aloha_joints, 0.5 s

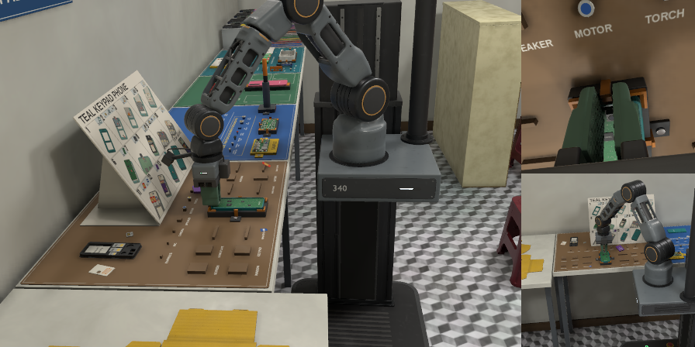R joints 53 30 110 0 40 35, 322 -346 33, 0 -1 -100, -100 -4 0, 12. Torso joints 486. Base. Camera 1371 -40 580, -90 -16 -41, -15 99 -6
[0.922, 0.516, 1.914, -0.003, 0.703, 0.615, 0.13, 0.486, 0.000, 0.000, 0.000]

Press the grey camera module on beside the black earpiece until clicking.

[0.928, 0.496, 1.901, -0.004, 0.738, 0.609, 0.14, 0.486, 0.000, 0.000, 0.000]
